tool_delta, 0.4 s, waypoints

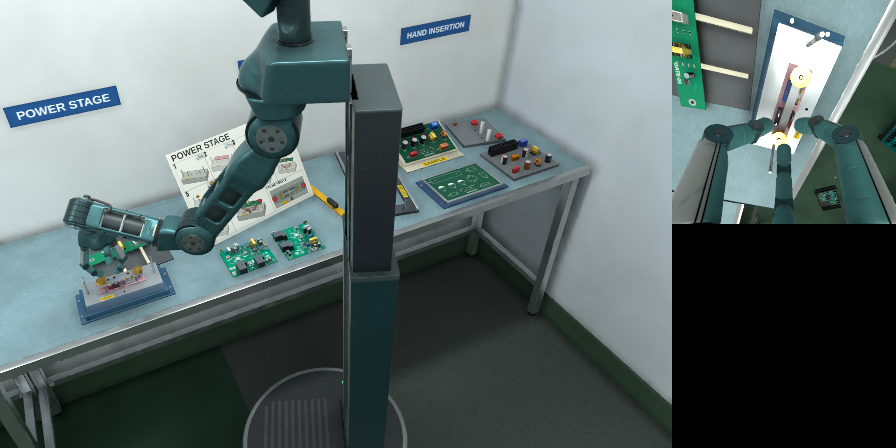R -605 1032 1116, 0 100 1, 24 1 -97, 31, tips 0 -24 152, 20 12 152, -21 12 152. Base. Camera 1145, 0 62 78, 100 1 0

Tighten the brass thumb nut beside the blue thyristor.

R561486511500500532501t500501500i500500500m500500500 B500500500
